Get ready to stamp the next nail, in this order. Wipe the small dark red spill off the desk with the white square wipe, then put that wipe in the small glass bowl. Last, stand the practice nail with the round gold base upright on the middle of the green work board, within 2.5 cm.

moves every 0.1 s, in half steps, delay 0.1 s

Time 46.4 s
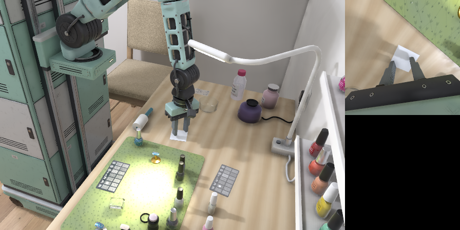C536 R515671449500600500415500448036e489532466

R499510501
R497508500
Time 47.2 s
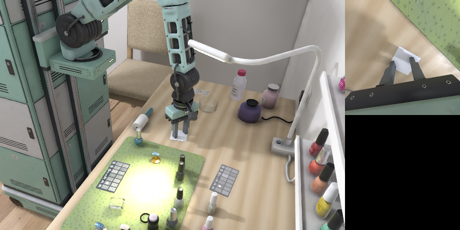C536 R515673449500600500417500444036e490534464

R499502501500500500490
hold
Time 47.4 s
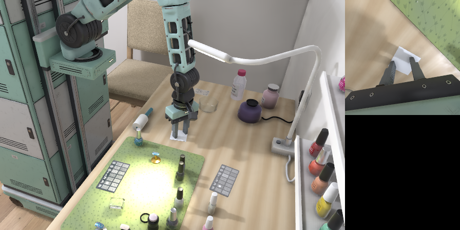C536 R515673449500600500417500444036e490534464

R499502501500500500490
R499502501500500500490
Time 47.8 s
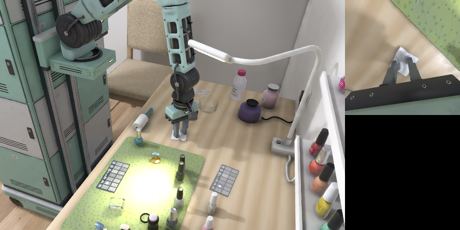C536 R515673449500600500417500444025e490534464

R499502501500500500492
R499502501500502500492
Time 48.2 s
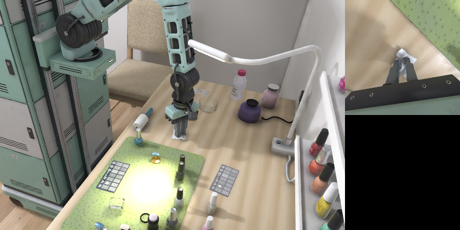C536 R515673449500600500417500444016e490534464

hold
R499502501500500500495
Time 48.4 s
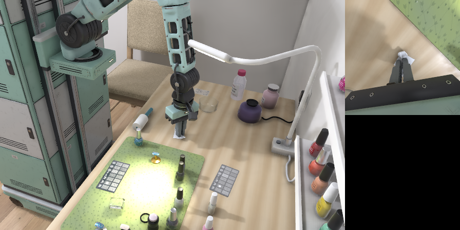C536 R515673449500600500417500444006e490534464

hold
hold
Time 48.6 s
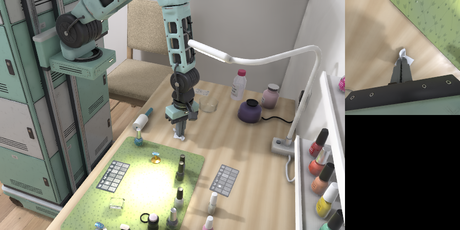C536 R515673449500600500417500444002e490534464

R499500501
R496486510
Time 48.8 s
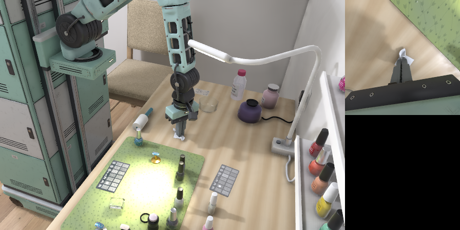C536 R515673449500600500417500444002e490534464

R493472521
R489458543
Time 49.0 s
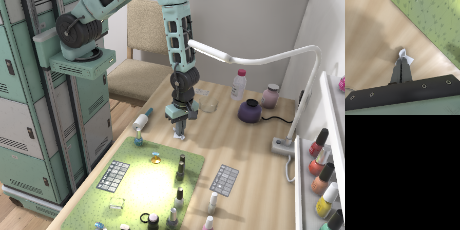C536 R515672450500600500417500444002e490533465

R485456564
R479466586
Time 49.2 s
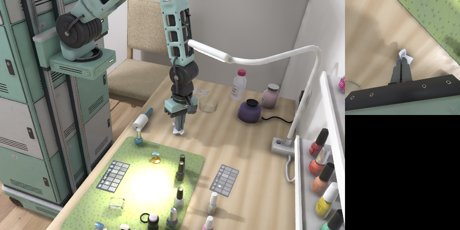C536 R514668455500600500417500444002e488530468

R475482599
R473494605
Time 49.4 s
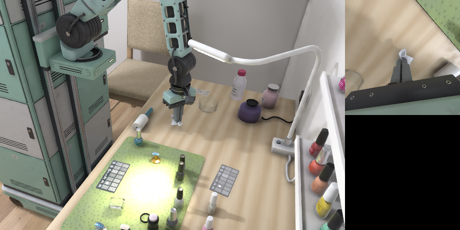C536 R512665463500600500417500444002e487526474

R474498603
R477504592
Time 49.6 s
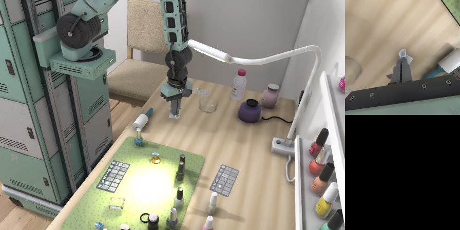C536 R509664473500600500417500444002e487524481

R481508579
R484518560
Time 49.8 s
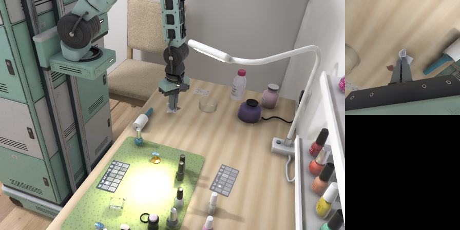C536 R507665482500600500417500444002e487523487

R490524538
R495520520
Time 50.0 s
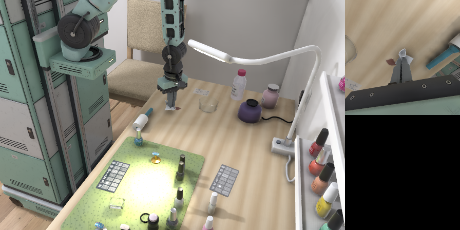C536 R506667487500600500417500444002e488524491

hold
hold
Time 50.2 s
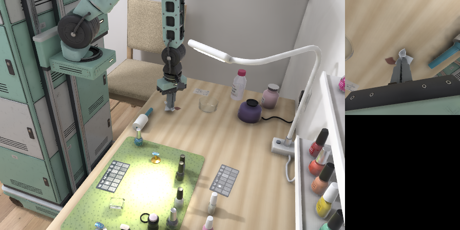C536 R506669489500600500417500444002e490526492

R499498501
hold
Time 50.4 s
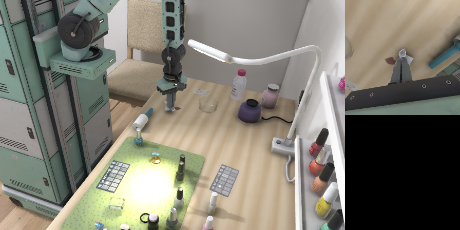C536 R506669489500600500417500444002e491526492

R506506508
R516518518
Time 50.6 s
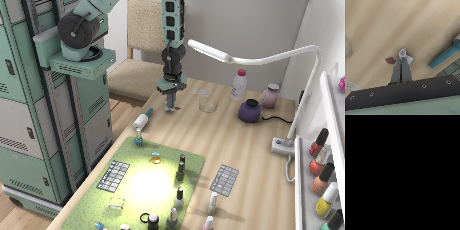C536 R506669489500600500417500444002e490526492

R526524528
R529518531
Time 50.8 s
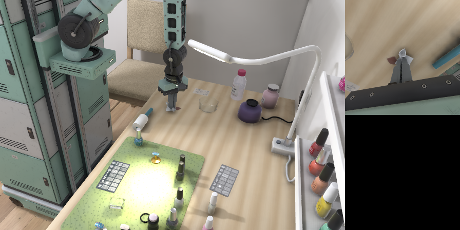C536 R508671491500600500417500444002e492528493

R529510528
R524504521
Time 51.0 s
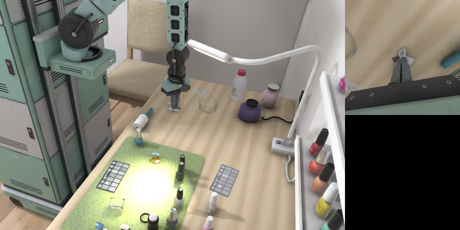C536 R511673494500600500417500444002e494530496

R523504511
R523502500
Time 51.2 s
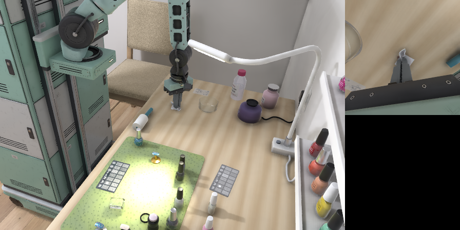C536 R513673496500600500417500445002e495531498

R518502487
R510502476
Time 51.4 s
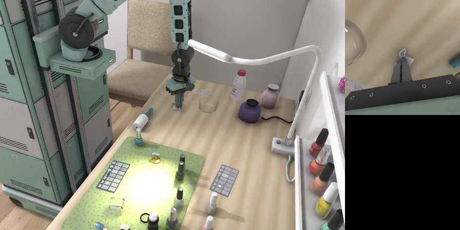C536 R515673495500600500417500444002e495531499

R496502473
R483502478
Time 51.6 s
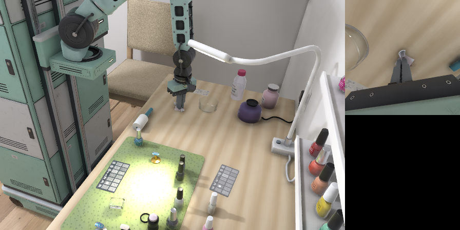C536 R516673493500600500417500444002e495531497

R473502490
R468502505
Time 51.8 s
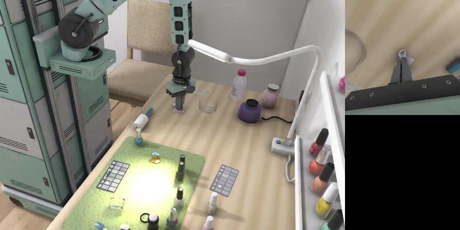C536 R515673491500600500417500444002e495531495

R473502519
R485502527
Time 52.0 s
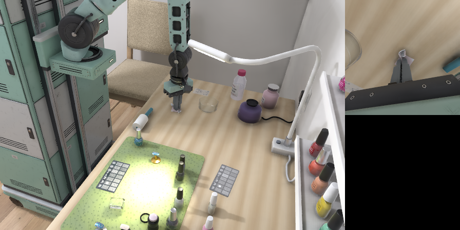C536 R512673492500600500417500444002e495531495

R500502531
R516502527
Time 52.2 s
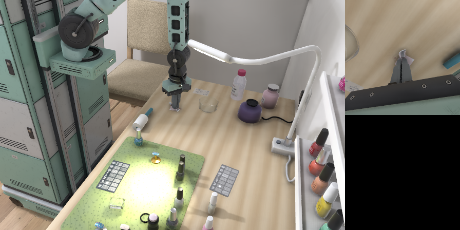C536 R511673494500600500417500444002e495530496

R526502514
R531502497
